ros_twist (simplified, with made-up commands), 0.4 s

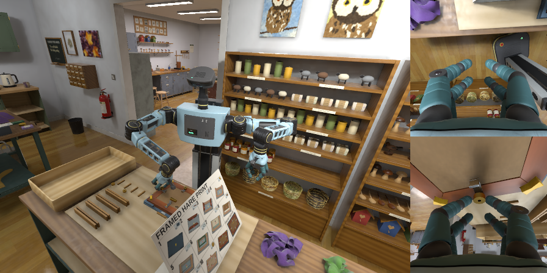R 392 -130 70, -24 -44 -87, 87 -49 1, 22, tips 18 -19 131, 19 19 131, -19 19 131, -19 -19 131. L 320 372 212, 0 0 -100, -32 -95 0, 21, tips 18 19 131, 19 -19 131, -19 -19 131, -19 19 131. Base. Camera 1159 336 787, -87 -25 -42, -29 96 4

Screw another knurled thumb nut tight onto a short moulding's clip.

right_twist: {linear: {x: 0.011, y: -0.005, z: -0.001}, angular: {x: 0.24, y: -0.02, z: 0.51}}
right_gripper: {position: 0.022}
right_thumb: {thumb_x: 0.000, thumb_y: 0.000, thumb_z: 0.000}
right_index: {index_x: 0.000, index_y: 0.000, index_z: 0.000}
right_middle: {middle_x: 0.000, middle_y: 0.000, middle_z: 0.000}
right_ring: {ring_x: 0.000, ring_y: 0.000, ring_z: 0.000}
left_twist: {linear: {x: 0.000, y: 0.000, z: 0.000}, angular: {x: 0.00, y: 0.00, z: 0.00}}
left_gripper: {position: 0.021}
left_thumb: {thumb_x: 0.000, thumb_y: 0.000, thumb_z: 0.000}
left_index: {index_x: 0.000, index_y: 0.000, index_z: 0.000}
left_middle: {middle_x: 0.000, middle_y: 0.000, middle_z: 0.000}
left_ring: {ring_x: 0.000, ring_y: 0.000, ring_z: 0.000}
cmd_vel: {linear: {x: 0.000, y: 0.000}, angular: {z: 0.000}}
